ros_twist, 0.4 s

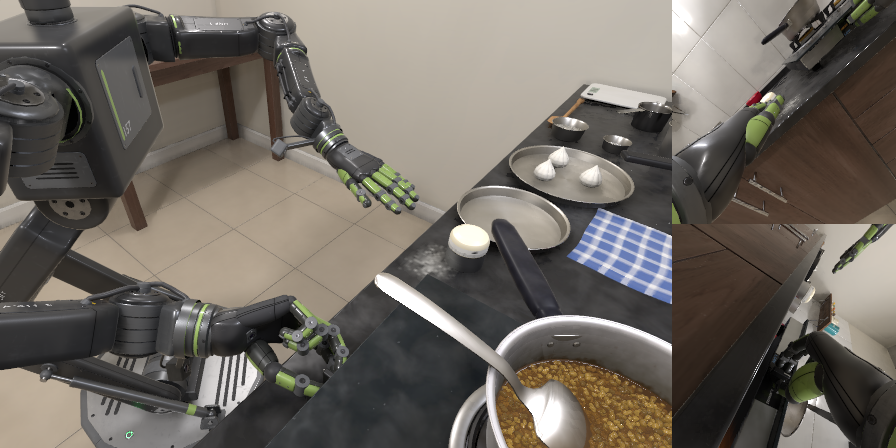R 410 -461 45, 71 -69 -16, 70 72 -1, 16, tips 15 32 124, 24 63 125, 6 63 125, -10 40 66, -21 39 60. L 516 -98 7, 30 -30 -91, -54 73 -42, 28, tips 55 -104 75, 27 -141 101, 5 -153 102, -17 -145 97, -39 -121 88. Camera 394 -712 458, 8 79 -61, 100 -9 1

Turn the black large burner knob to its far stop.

right_twist: {linear: {x: 0.000, y: 0.000, z: 0.000}, angular: {x: 0.00, y: 0.00, z: 0.00}}
right_gripper: {position: 0.000}
right_thumb: {thumb_x: 0.008, thumb_y: 0.060, thumb_z: -0.025}
right_index: {index_x: -0.006, index_y: -0.032, index_z: -0.009}
right_middle: {middle_x: 0.000, middle_y: -0.029, middle_z: -0.012}
right_ring: {ring_x: 0.000, ring_y: 0.000, ring_z: -0.011}
right_little: {little_x: -0.001, little_y: 0.000, little_z: -0.011}
left_twist: {linear: {x: 0.000, y: 0.000, z: 0.000}, angular: {x: 0.00, y: 0.00, z: 0.00}}
left_gripper: {position: 0.028}
left_thumb: {thumb_x: 0.000, thumb_y: 0.000, thumb_z: 0.000}
left_index: {index_x: 0.000, index_y: 0.000, index_z: 0.000}
left_middle: {middle_x: 0.000, middle_y: 0.000, middle_z: 0.000}
left_ring: {ring_x: 0.000, ring_y: 0.000, ring_z: 0.000}
left_little: {little_x: 0.000, little_y: 0.000, little_z: 0.000}
